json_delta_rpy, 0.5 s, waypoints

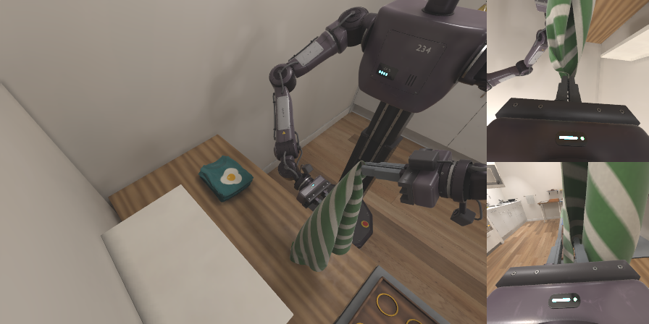R 527 123 1065, 2 100 -9, 100 -2 0, 22. L 580 148 1343, 7 -86 -50, 100 9 0, 2. Base. Camera 974 215 1725, -42 -51 -75, -75 66 -3

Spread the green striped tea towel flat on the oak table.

{"right": {"position": {"x": -0.2, "y": -3.6, "z": -25.8}, "rotation": {"roll": 0.4, "pitch": -0.1, "yaw": -0.1}}, "left": {"position": {"x": -0.1, "y": 0.0, "z": 0.1}, "rotation": {"roll": 0.0, "pitch": 0.0, "yaw": -0.1}, "grip": 0.00}, "base": {"forward": -0.1, "left": 0.0, "turn_left": 0.0}}
